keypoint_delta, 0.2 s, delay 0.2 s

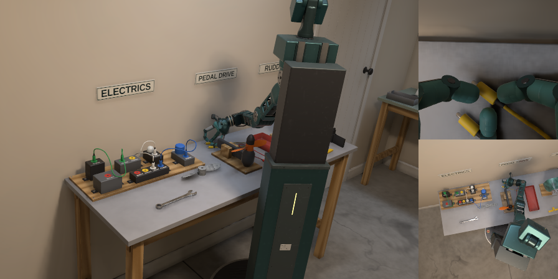R 85 964 2114, -54 84 -10, 82 55 16, 22, tips 0 -19 137, 17 10 137, -16 9 137. Base. Camera 1773, 4 41 91, 100 -9 0

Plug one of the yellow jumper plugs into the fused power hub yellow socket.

R500505500518512504482488497t500507500i494496500m506497500 B500500500
